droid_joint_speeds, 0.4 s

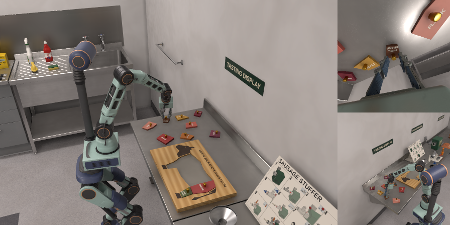R joints 6 19 31 112 14 41 -69, 451 252 43, 5 37 -93, -99 14 1, 34. Torso joints 266. Base. Camera 155 -1556 1142, 15 85 -50, 98 -19 -2

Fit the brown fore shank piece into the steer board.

[0.00, 0.01, 0.00, 0.00, 0.00, -0.01, 0.00, 0.94, 0.000, 0.000, 0.000, 0.000]
